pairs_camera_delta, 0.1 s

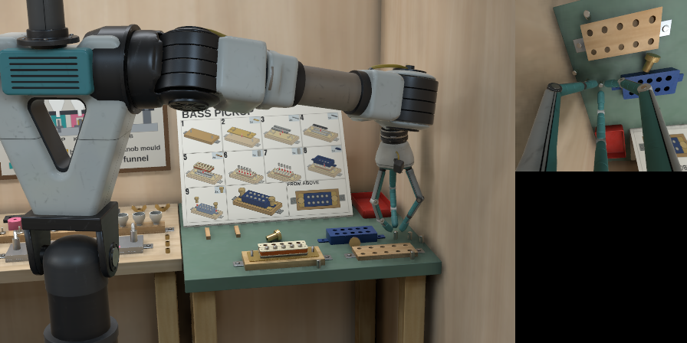R 315 123 1816, 7 94 32, -84 -12 53, 17, tips 0 -15 200, 13 7 199, -13 7 200. Base. Camera 653, -3 -96 -27

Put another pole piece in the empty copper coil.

position x=+1 y=+12 z=+5 rotation rx=+0.1 ry=+0.0 rz=+0.0 grip=+1 thumb thumb_x=+0 thumb_y=+0 thumb_z=+0 index index_x=+0 index_y=+0 index_z=+0 middle middle_x=+0 middle_y=+0 middle_z=+0 | base forward=+0 left=+0 turn_left=+0.0
